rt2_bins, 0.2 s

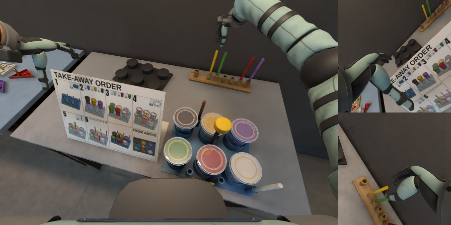R 705 -223 249, -1 1 -100, 100 3 -1, 28, tips 12 19 104, 20 60 105, 5 59 105. L 417 294 325, 0 0 -100, -97 24 0, 81, tips 13 24 95, 18 -102 96, 3 -103 97. Base. Head 0 52. Camera 110 1 583, 55 0 -83, 0 -100 0

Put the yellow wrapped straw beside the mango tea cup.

0 143 123 130 127 128 125 166 128 128 128 128 128 128 128 128 128 128 128 128 128 128 128 0 128 128 128 128 128 128 128 128 128 128 128 128 128 128
